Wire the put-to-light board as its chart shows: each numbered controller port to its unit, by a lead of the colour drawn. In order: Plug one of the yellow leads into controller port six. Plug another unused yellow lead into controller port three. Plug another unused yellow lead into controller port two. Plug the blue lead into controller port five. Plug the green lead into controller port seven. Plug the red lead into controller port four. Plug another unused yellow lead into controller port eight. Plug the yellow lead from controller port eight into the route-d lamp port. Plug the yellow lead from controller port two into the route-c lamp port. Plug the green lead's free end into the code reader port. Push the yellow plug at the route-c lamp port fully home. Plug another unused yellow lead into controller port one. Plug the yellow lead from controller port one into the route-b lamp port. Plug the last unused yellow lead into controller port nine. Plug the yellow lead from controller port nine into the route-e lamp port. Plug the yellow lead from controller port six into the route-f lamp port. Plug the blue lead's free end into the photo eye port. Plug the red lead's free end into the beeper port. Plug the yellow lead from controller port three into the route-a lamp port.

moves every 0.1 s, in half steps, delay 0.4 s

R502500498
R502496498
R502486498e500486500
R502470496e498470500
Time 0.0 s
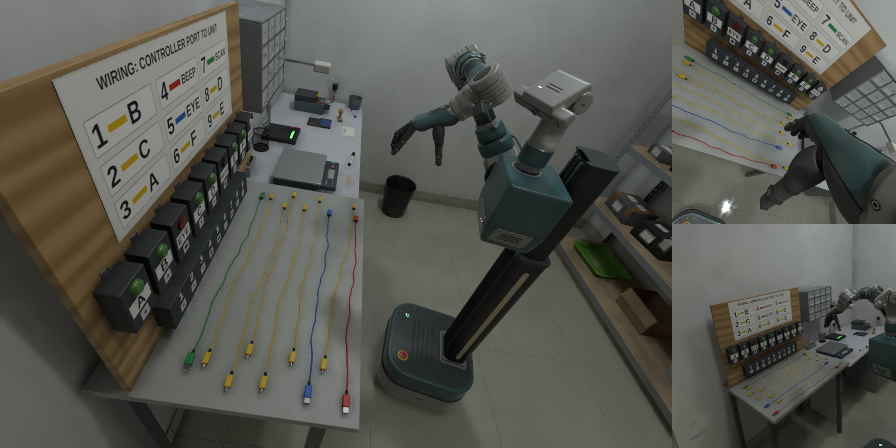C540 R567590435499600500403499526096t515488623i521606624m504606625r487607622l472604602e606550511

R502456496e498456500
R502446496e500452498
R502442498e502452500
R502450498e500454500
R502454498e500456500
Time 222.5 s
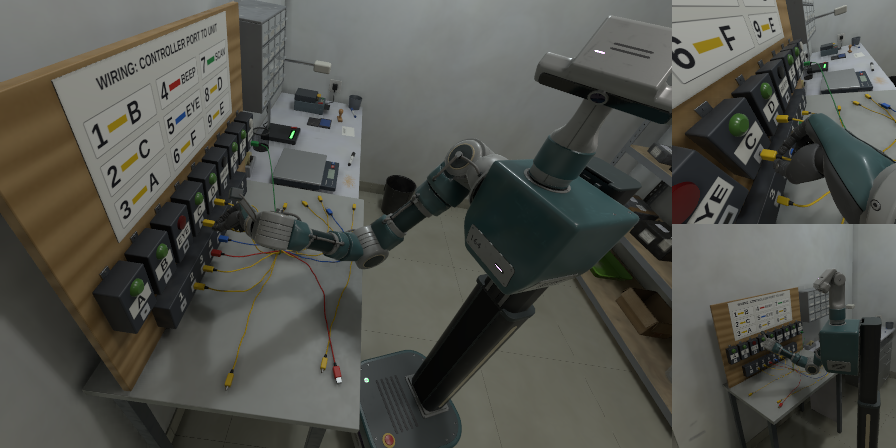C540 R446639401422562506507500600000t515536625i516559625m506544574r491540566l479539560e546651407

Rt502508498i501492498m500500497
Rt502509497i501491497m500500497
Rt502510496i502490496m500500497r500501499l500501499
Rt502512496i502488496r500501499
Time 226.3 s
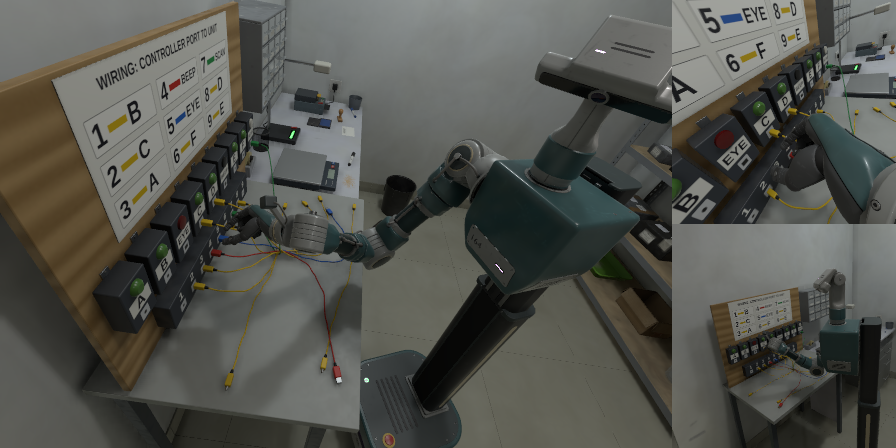C540 R458633382420558482474494596015t515525625i515569626m507543574r490540566l479539560e553655413

R517542443510462501500
R519546441510462497500
R519548439512462493500e501496526
R519548435511464487500e491492519
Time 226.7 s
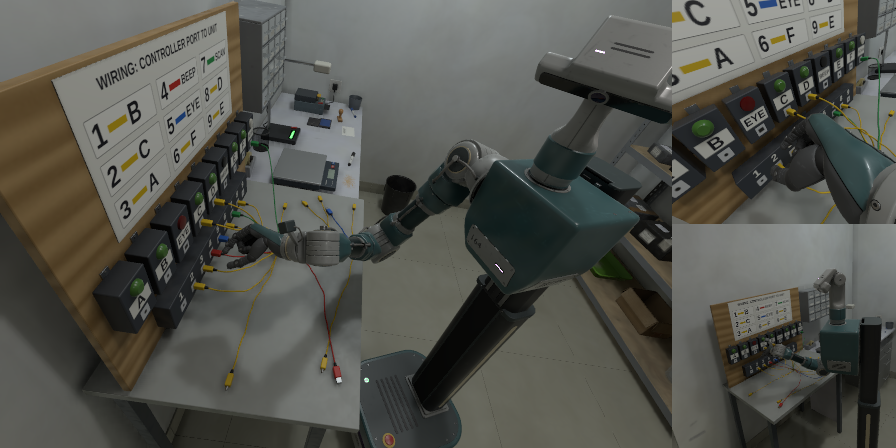C540 R461640371425556465450487586015t515526625i515568626m507543574r490540566l479539560e558657421

R519550435511464483500
R518550433511466481500
R519552435511468481500
R518552433509466479500
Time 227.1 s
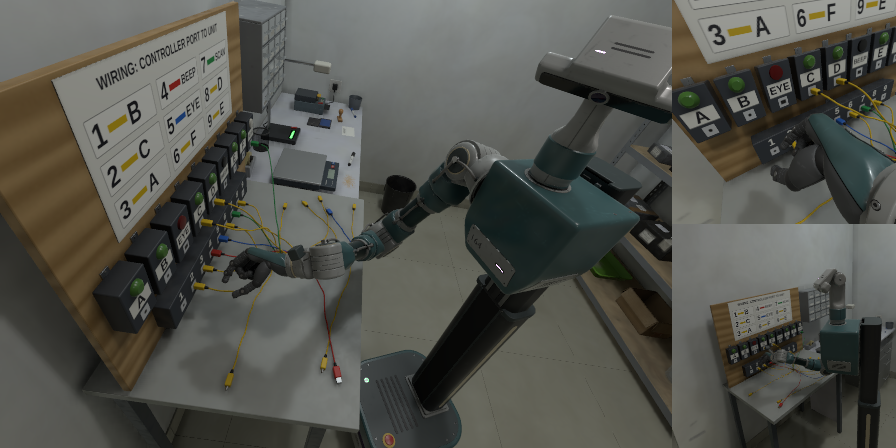C540 R465650358439563452429484569015t515526625i515568626m507543574r490540566l479539560e559657425

R518552433507466480500e474490493
R517550435507466484500e474488493
R517548443505468488500e476488493
R514542457504470492500
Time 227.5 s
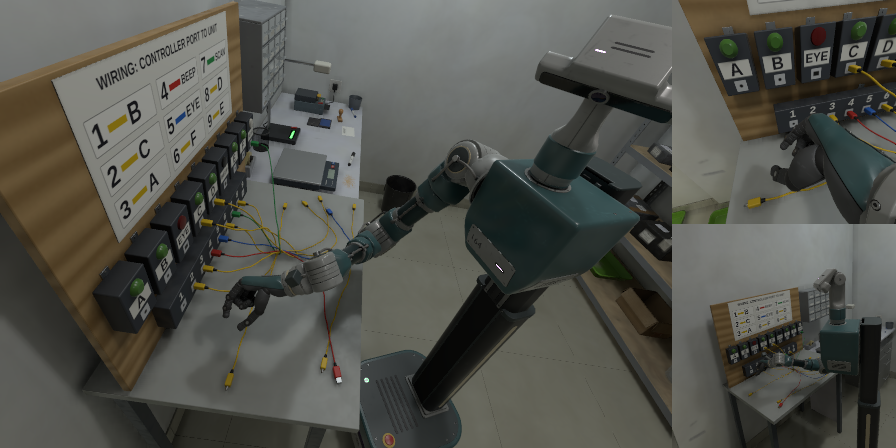C540 R469661344461573445413490549015t515525625i515568626m507543574r490540566l479539560e556656424

R509538472504476494500
R503530488502482496500
R502522496502488498500
R502512500500492500500
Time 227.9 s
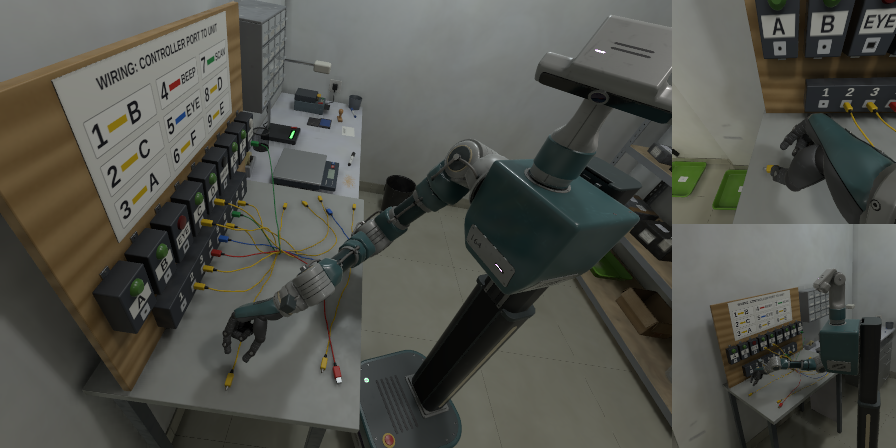C540 R472671332481578441404497528015t515526625i515568626m507543574r490540566l479539560e551654422

R502506498500496500500
R502504498500498500500
hold
R502500500
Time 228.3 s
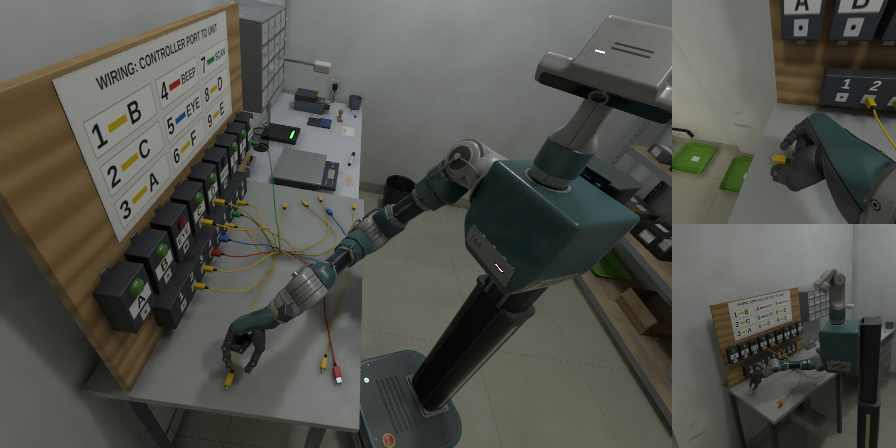C540 R473676331488580441402499518015t515526625i515568626m507543574r490540566l479539560e550653424

R502500500
hold
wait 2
R492510498500494500500
R482524497500490500500
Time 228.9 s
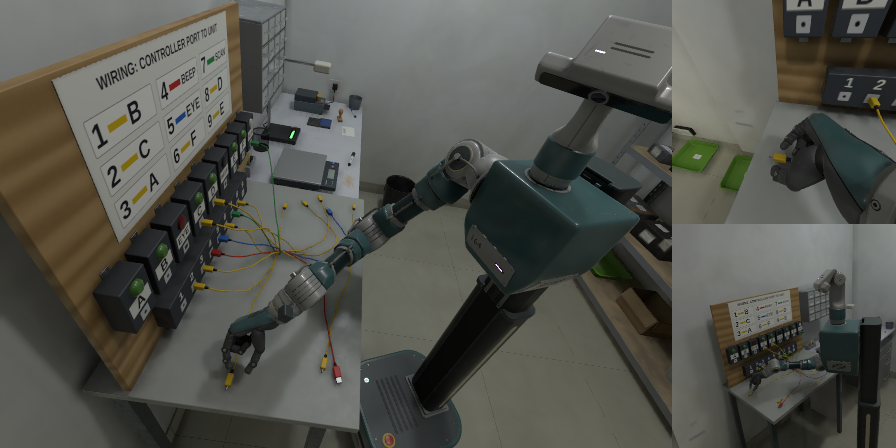C540 R473677331489580440401499517015t515526625i515568626m507543574r490540566l479539560e550653424

R474534497500488500500
R476536495500488500500
R484532497
R492526498500496500500
R500520500
